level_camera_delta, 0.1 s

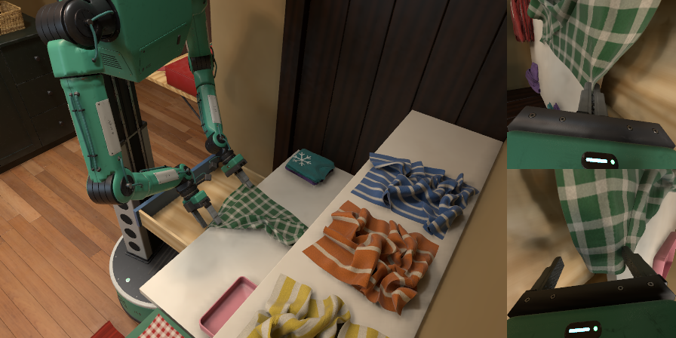R -131 1058 911, 55 70 -45, 55 -71 -44, 101. L 8 1016 1073, 63 61 -48, -47 79 39, 2. Base. Camera 1812, 2 66 75, 100 -3 0

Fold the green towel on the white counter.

R513502490500500500499 L500500500500500500498
